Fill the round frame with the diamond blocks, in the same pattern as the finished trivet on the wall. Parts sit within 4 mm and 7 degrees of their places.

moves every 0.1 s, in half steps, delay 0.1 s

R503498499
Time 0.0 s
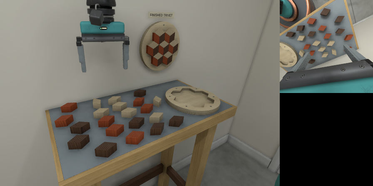C526 R477537369500600500405500470110

E508510
E525531
E545555
E554566
E545555
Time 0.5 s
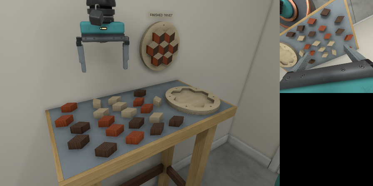C526 R477537369500600500405500470110

hold
hold
hold
hold
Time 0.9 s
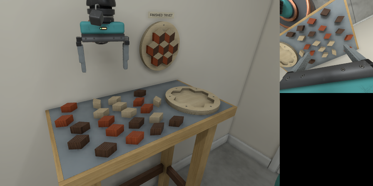C526 R477537369500600500405500470110

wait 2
R506484500502500501500
R512470502504502501500
R527448508508504502500
R543430516513506504500
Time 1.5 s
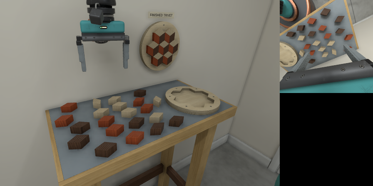C526 R477536369500600500405500470110

R569416527523510507500
R591408537531514509500
R612404546539518509500
R623404551541520509500
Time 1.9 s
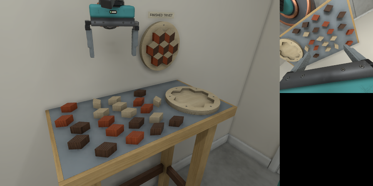C526 R485525372497600509403500474110

R627408553545520509500
R630412554545520508500
R627426552546520506500
R620442549542520505500
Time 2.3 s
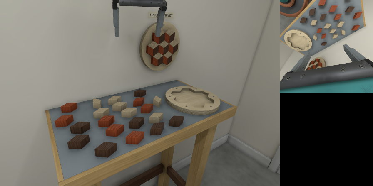C526 R505510381495594533401499485110

R607464543538518503500
R590478538534516502500
R572490528526512500500
R553496521520508499500
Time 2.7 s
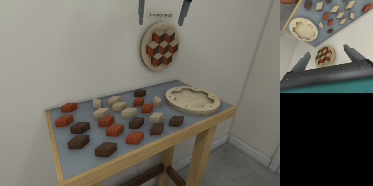C526 R519505387496587549400499493110

R535498514514506499500
hold
hold
hold
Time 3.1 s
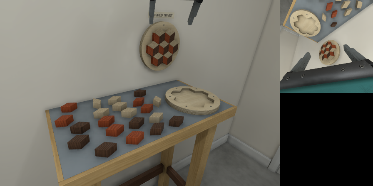C526 R526504390498582557400500497110

hold
R502498498
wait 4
R502496496
hold
R502496494
R502496496
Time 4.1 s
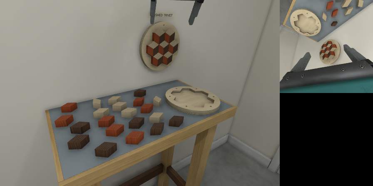C526 R526504390499582557400500498110

hold
hold
R498506496500500500460
R492516492498502500460
R478538480494504500460
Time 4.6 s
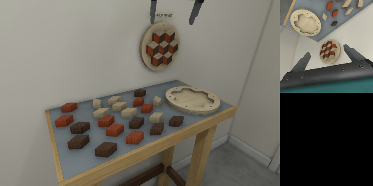C526 R527504390499582557400500498102

R463558467490508500465
R441576451484512500500
R422586438480516502500
R407590427476518502500
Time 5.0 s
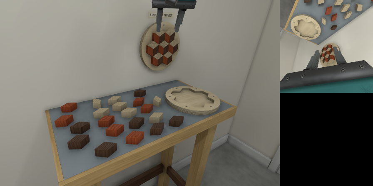C526 R522511387501584554400500501046

R401592421472520503500
R399592418472522502500
R397592416470522502500
R396592415470522503500
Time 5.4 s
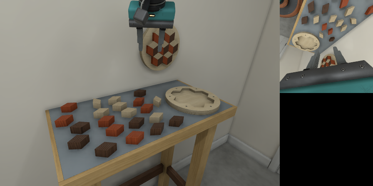C526 R506526375505591542401500512046

R395592416471522506500
R395592416471522507500
R396592417471522508500
R395592417471522509500
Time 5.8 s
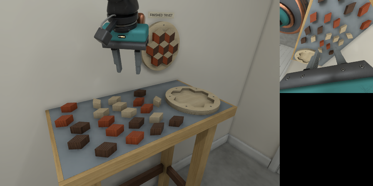C526 R493539364507595529402500522046

R396590417471522509500
R398590419474522510500
R402590422474520510500
R412590429476518510500
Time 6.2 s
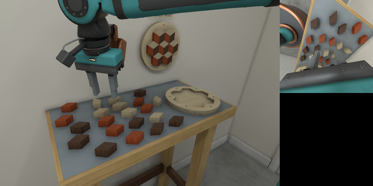C526 R475554351505599514406500534046

R423588437478516510500
R438580449482514509500
R453566461488510507500
R471548474491506504500
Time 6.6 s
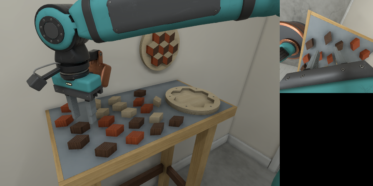C526 R464566342502600504409500541046

R484528485495504503500
hold
R498504496
hold
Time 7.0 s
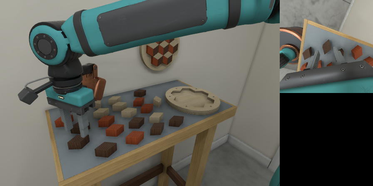C526 R460572339501600500410500544046

hold
hold
R503510501
R503524501
R504536503
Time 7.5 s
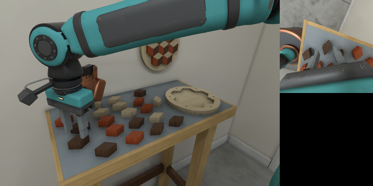C526 R460574339500600500410500544046

R503538501
R503532501
R502520499
R502512499
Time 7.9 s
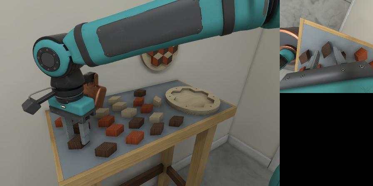C526 R460579340500600500410500544046

R504504498
hold
R504498498500500500478
hold
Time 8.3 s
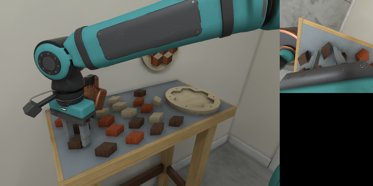C526 R460580340500600500410500544046

hold
hold
hold
R502496499501500502494
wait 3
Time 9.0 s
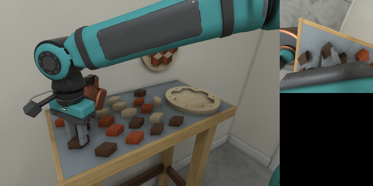C526 R460580340500600500410500544029

R502498499
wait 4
R503496501
hold
hold
R502482499
R504468498
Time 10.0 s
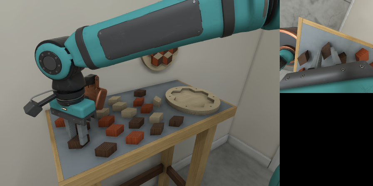C526 R460580340500600500410500544029

R507444501
R514432506500498500500
R532434520500492500500
R554448534500486500500
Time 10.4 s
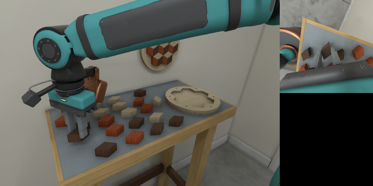C526 R461573340500600500410500544029

R583468553500480500500
R608482567500474500500
R623492580500470500500
R632494586502468499500
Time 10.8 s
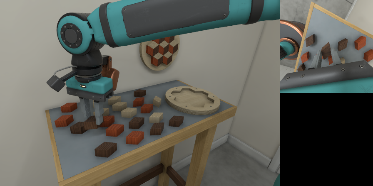C526 R473568348500600500406500534029

R636496589502468499500
R639498588502466499500
R640498589502466500500
R639498590502466500500
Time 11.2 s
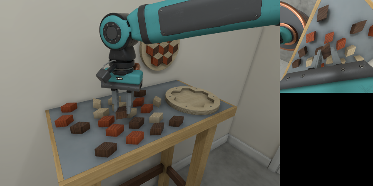C526 R492568361499600499402499518029

R640498589502466498500
R639498591502466498500
R639498590502466498500
R639498590502466498500
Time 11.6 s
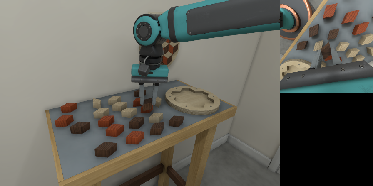C526 R515568376499600499400499498029

R639498588502468498500
R637498588502468498500
R638498588502466498500
R639498590502466498500
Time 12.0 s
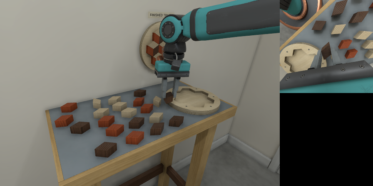C526 R533568388499600499401499484029

R640498591502466498500
R639498590502466499500
R637498590502466499500
R633498588503468499500
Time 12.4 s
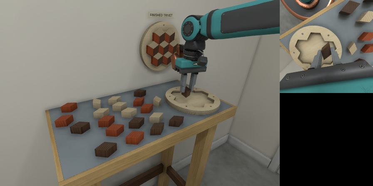C526 R555568403499600500406499465029

R624500581501470498500
R611502571501474498500
R590506558501478498500
R568508544501484498500
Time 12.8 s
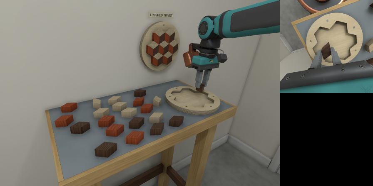C526 R570568413499600499412499453029

R544506529
R527504518501494498500
hold
hold
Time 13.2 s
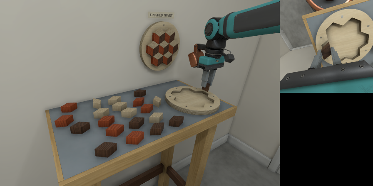C526 R578569418500600500415499448029

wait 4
R499498497
hold
hold
R498504496
R497510493
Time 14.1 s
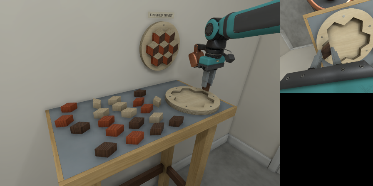C526 R578569418500600500415500448029

R497516493
R499520494
R499522497
R499522497
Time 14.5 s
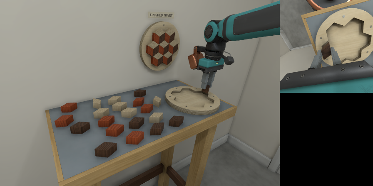C526 R577572418500600500415500448029

R499520497
R501518498
R503518499
R504518500
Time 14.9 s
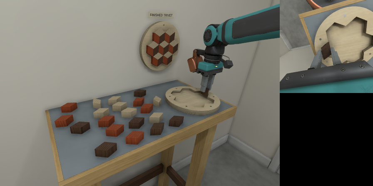C526 R577575418500600500415500448029

R503514499
R503510499500500500510
R501506498500500500509
hold
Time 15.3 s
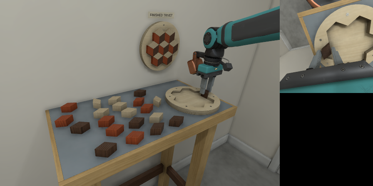C526 R578578418500600500415500447039

hold
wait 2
R501486498
R499474497
R493458496500504500500
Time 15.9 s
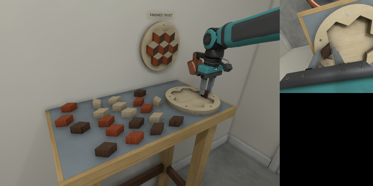C526 R578577418500600500415500447038

R484452492500508500507
R463458487500518500500
R444470481500526500500
R423484474500538500500
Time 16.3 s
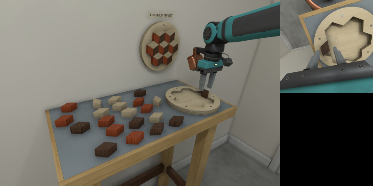C526 R576572417500600500413500450045

R406492469500544500500
R397496465500550500500
R392498464500552500500
R390498462500554500500
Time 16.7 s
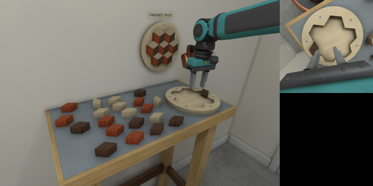C526 R564570413500600500405500469045

R387498464501554502500
R389498464502554502500
R389498462500554502500
R391498464500554502500
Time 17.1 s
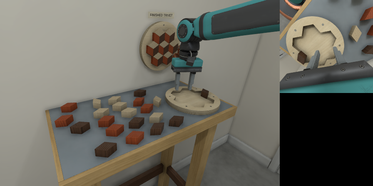C526 R547570408501600500400501496045

R395500465500552502500
R404504468500546502500
R416506472500540502500
R435508476498532500500
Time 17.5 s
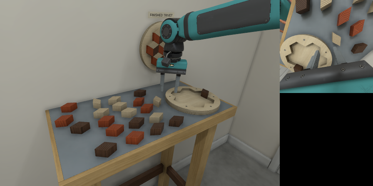C526 R531570403500600501403500523045

R451510483498524501500
R468508488498516501500
R482506492
hold
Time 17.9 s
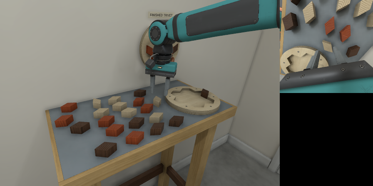C526 R522572400500600500407501538045

hold
hold
hold
R502510499
R502524499
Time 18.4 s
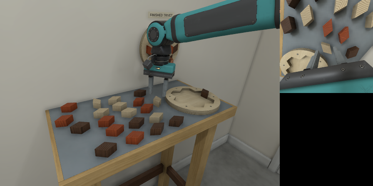C526 R521572400500600500408500539045

R502536499
R502538499
R502532499
R502522499
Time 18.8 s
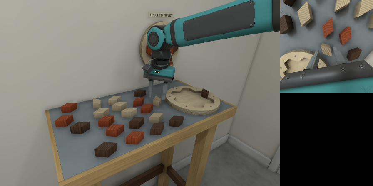C526 R521577400500600500408500539045

hold
hold
hold
R502500499500500500478
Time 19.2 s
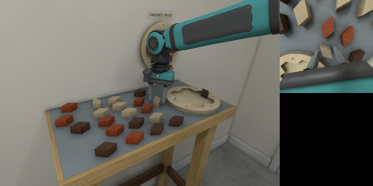C526 R521580400500600500408500539045

hold
hold
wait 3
R501486497
R501472497
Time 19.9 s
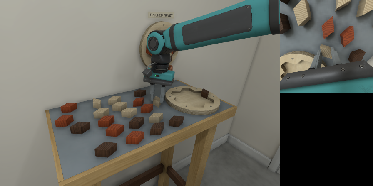C526 R521580400500600500408500539029

R502450499
R504434500501504502500
R515434505500510500500
R528444510500518500500
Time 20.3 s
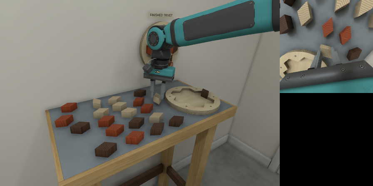C526 R522573400500600500408500539029

R544464516500528500500
R557478524500536500500
R568490528502544499500
R575494531502550499500
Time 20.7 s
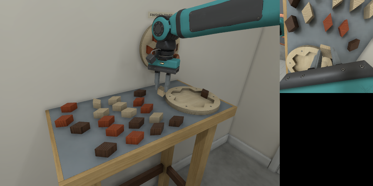C526 R528568403499600500414500552029

R578498533502552499500
R579498533502554499500
R580498535500552500500
R580498533500552500500
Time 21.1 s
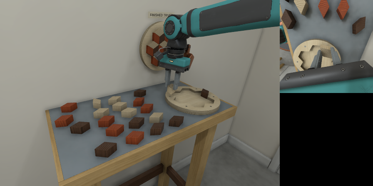C526 R539568408500600500431500572029

R580498533500552500500
R580498531500554497500
R580498532499554497500
R578498533501554498500
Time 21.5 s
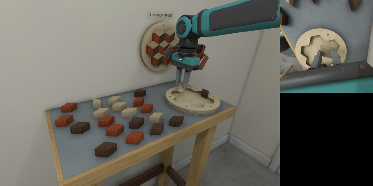C526 R549568413499600500450500587029

R577498533501552498500
R575498532501548498500
R569500528501544498500
R560502523500538498500
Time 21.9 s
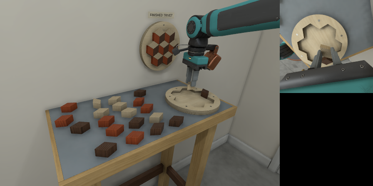C526 R560568418500600500475500597029

R545504519500530500500
R535504513500524500500
R521504508
R514502503
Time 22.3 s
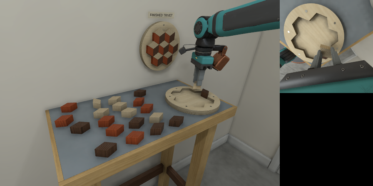C526 R568568421500600500493500600029

hold
hold
R502498498500502500500
hold
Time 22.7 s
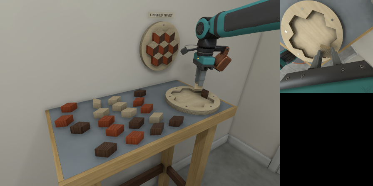C526 R570569422500600500496500600029

hold
hold
R500504500
R498508498
R498516498
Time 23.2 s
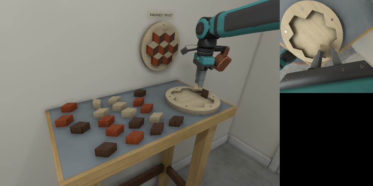C526 R570569422500600500497500600029

R498520498
R502522498
R504522498
R504520496
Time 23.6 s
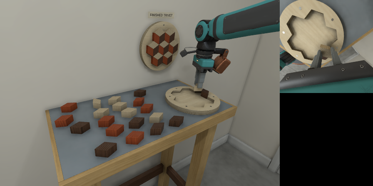C526 R570572422500600500497500600029

R504518496
R502518498
R502516500
R502514502
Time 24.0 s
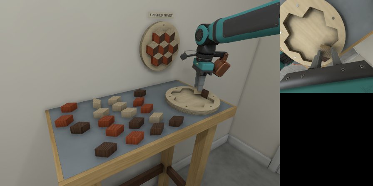C526 R570575422500600500497500600029

R502512500502500500510
R502506500502500500509
hold
R500500498500500500500
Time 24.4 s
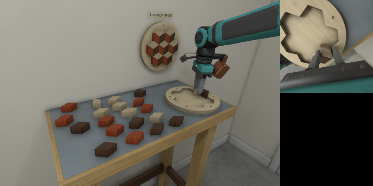C526 R570577422500600500497500600038

hold
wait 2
R500486498
R498474496
R492460492
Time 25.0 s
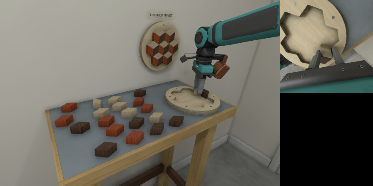C526 R570576422500600500497500600038

R481454481500500500507
R459460465
R437472446
R414484426500502500500
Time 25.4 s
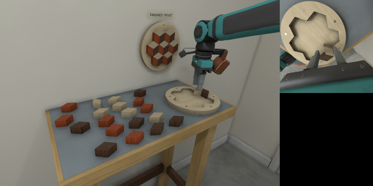C526 R567571419500600500497500600045

R398492413
R388496403
R384498400
R382498398500502502500
